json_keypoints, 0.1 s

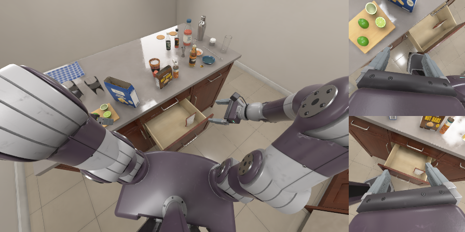R 360 -151 1152, 38 64 -67, 92 -30 25, 94. L 230 381 1162, 44 -5 -90, -4 -100 4, 86. Camera 8 9 1647, 51 7 -85, 13 -99 0
{"right": {"points": [313.9, -226.9, 1232.1, 307.3, -133.7, 1137.7, 412.5, -167.4, 1165.9]}, "left": {"points": [177.7, 387.6, 1270.1, 228.0, 328.2, 1164.4, 231.8, 434.1, 1160.0]}}

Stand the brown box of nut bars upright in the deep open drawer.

{"right": {"points": [314.1, -226.8, 1232.0, 307.5, -133.6, 1137.6, 412.7, -167.3, 1165.8]}, "left": {"points": [223.4, 377.0, 1265.6, 274.1, 309.5, 1165.2, 287.5, 414.3, 1157.4]}}
